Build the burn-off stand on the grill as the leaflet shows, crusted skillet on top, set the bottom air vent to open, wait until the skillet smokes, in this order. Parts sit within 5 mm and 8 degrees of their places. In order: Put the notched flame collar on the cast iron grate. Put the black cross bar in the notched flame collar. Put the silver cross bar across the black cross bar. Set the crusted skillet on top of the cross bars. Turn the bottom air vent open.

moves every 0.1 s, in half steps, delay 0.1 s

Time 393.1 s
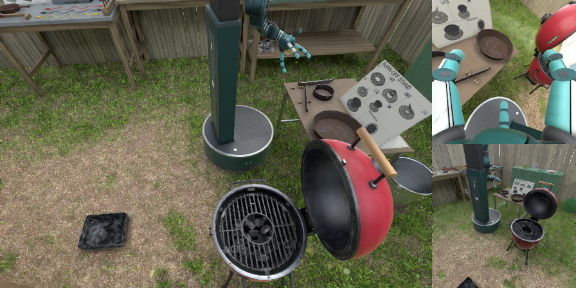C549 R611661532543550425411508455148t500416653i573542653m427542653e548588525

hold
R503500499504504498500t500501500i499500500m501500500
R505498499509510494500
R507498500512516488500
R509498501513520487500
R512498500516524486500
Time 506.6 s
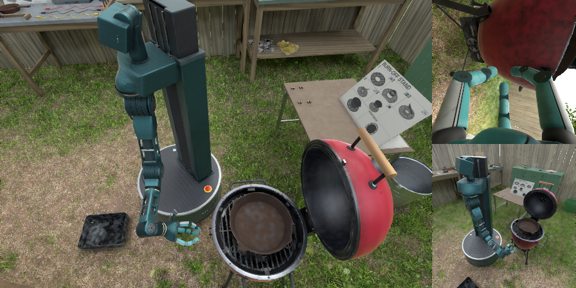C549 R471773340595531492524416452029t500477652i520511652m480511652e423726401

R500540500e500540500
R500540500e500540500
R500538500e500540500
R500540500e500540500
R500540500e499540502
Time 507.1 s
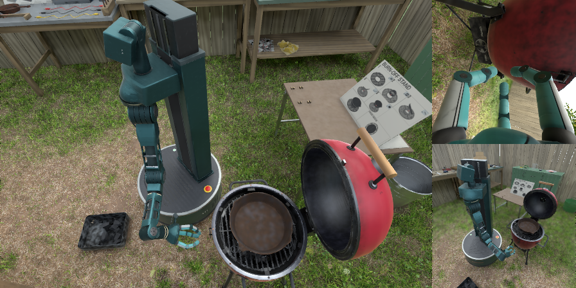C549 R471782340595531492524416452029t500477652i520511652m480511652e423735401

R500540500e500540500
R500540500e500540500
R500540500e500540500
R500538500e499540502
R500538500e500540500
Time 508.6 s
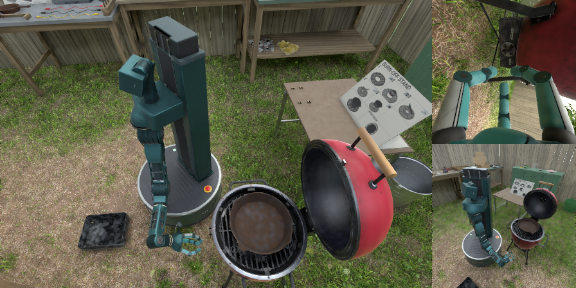C549 R471813340595531492524416452029t500477652i520511652m480511652e423768401

hold
hold
R502502501
R517506499
R536510499
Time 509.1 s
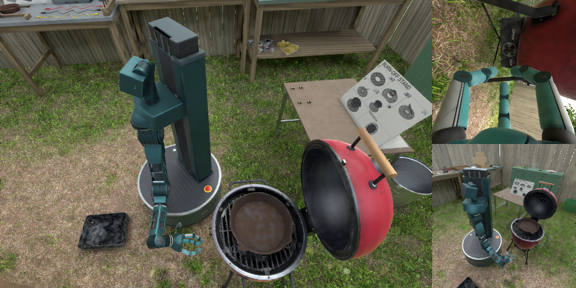C549 R472814340595531492524416452029t500477652i520511652m480511652e423769401

R556514497
R569518498
R579520497
R585520495
R588520495
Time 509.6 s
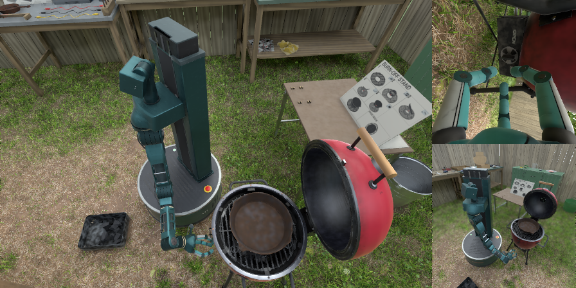C549 R490819339595531492524416452029t500477652i520511652m480511652e428768398

R585520495
R575518496501500498500
R562514498
R545510499
R531508500
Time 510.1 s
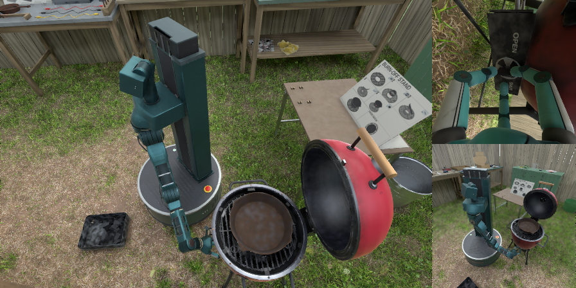C549 R511824338595530492523416451029t500477652i520511652m480511652e439762389

R515504498
hold
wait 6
Rt500504500i496498500m504498500
R501500498
Ri496498500m504498500
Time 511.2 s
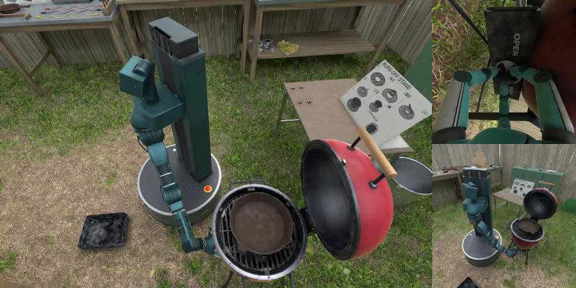C549 R513824338595531492523416451028t500477652i519511652m481511652e441761388

R500500500t500504500i496498500m504497500
Rt500504500i496497500m504498500
Rt500504500i501500500m504497500
Rt500504500i501501500m505497500
Rt500505500
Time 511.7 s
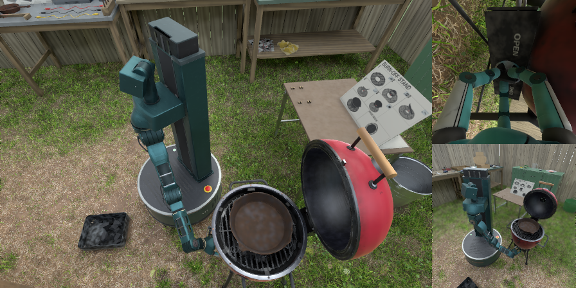C549 R513824338595531492523416451016t500483652i515509653m487507653e441761388

Rt500505500m501500500
Rt500501499i498499499m503498498
Rt500506496i490495495m510494494
Rt500511494i484491492m517490490
Rt500513494i484491491m519489489
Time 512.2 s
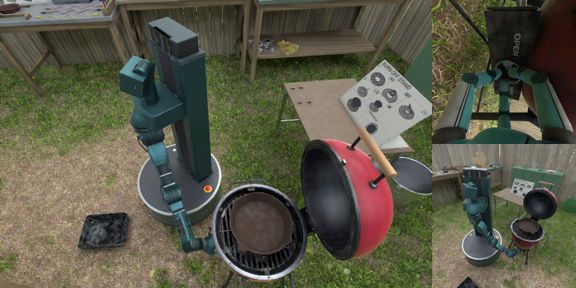C549 R513824338595531492523416451014t500485652i515509652m488507653e441761388

Ri485492492m520489488
Rt500510494i486492491m522487485
Rt500509495i486493492m522488486
Ri487494492m521488486
R499500497495500501500i487494492
R499500497488498500500t500508496i487495493
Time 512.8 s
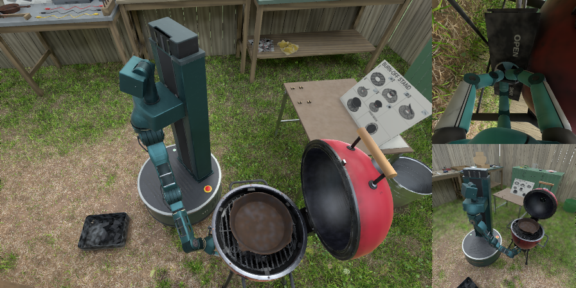C549 R513824338595531493524416452007t500491650i510506650m488507653e441761388

R499500497483496501500i487495493
R499500497477494503500i487496493
R499500497473492502500t499508496i488496494
R499500497468490502500t499508496i488497494
R499500497467490504500t499508495i488497494m522487485
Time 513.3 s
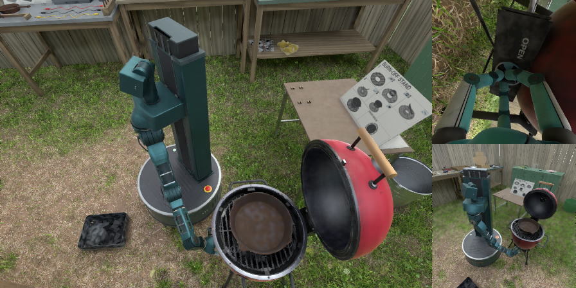C549 R513825338595531493527408471006t500491650i509505650m488507653e440763392

R499500497467492504500t500507496m518490489
R499500497468492502500t500509495i488493493m520489488
R499500497468490502500i488493492m521488487
R501500498468490502500
R501500498467490504500
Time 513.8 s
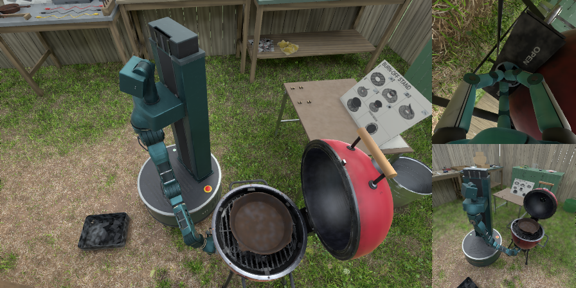C549 R513825338595530492531405506006t500490650i508505650m488507653e438767399

R500500500470490503500
R500500500473490502500t500508495i490494493m519489488
R500500500476492502500t500510494i488493492m521488487
R500500500480494502500
R500500500487496502500
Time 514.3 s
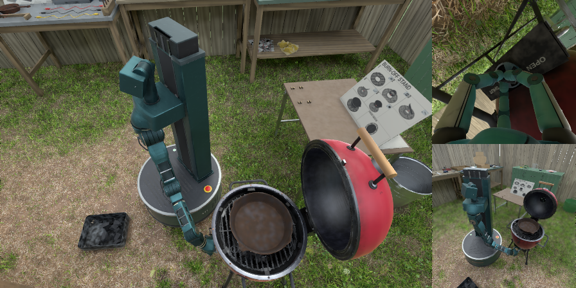C549 R513825338595530492531410531005t500490650i507504649m487507653e437768403

hold
hold
Rt500509495i490494493
Rt500504497i495497496m515491491
Rt500495500i505503501m503498497
